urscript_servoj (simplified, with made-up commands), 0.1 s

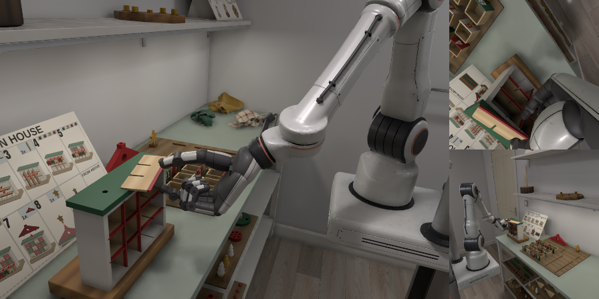R joints -56 7 131 -104 36 -67, 530 365 1089, 96 26 -1, 0 -1 -100, 23, tips 21 35 177, 22 97 178, 9 62 105, -14 57 94, -30 56 84. Torso joints 568. Base. Camera 232 948 1427, 27 -88 -38, -94 -32 7
servoj([-0.9705, 0.1161, 2.2875, -1.8100, 0.6327, -1.1714])
rq_move(212)
set_thumb([0.021, 0.035, 0.177])
set_index([0.022, 0.097, 0.178])
set_middle([0.009, 0.062, 0.105])
set_ring([-0.014, 0.057, 0.094])
set_little([-0.030, 0.056, 0.084])
set_torso([0.568])
set_base([0.000, 0.000, 0.0000])

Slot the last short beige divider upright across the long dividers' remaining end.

servoj([-0.9628, 0.1228, 2.2784, -1.8111, 0.6269, -1.1719])
set_thumb([0.021, 0.036, 0.176])
set_base([0.000, 0.000, 0.0001])
